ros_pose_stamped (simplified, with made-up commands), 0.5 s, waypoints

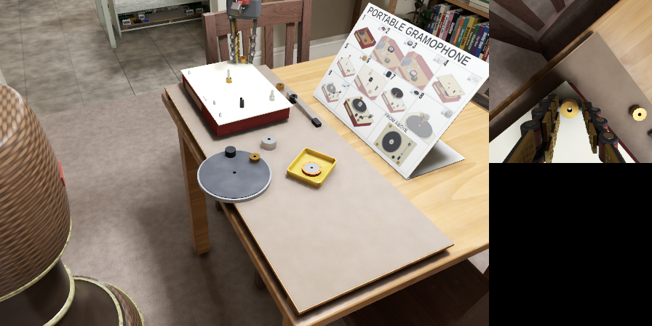R 768 270 111, -1 0 -100, 79 -61 -1, 31. Base. Camera 294 -766 658, 32 69 -65, 91 -42 0
pose: {position: {x: 0.7684, y: 0.2698, z: 0.1113}, orientation: {x: -0.897, y: -0.442, z: 0.003, w: 0.003}}
gripper: {position: 0.0314}
base: {forward: 0.0000, left: 0.0000, turn_left: 0.000}

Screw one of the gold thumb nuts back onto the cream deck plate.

pose: {position: {x: 0.7693, y: 0.2709, z: 0.1120}, orientation: {x: -0.496, y: -0.868, z: 0.002, w: 0.001}}
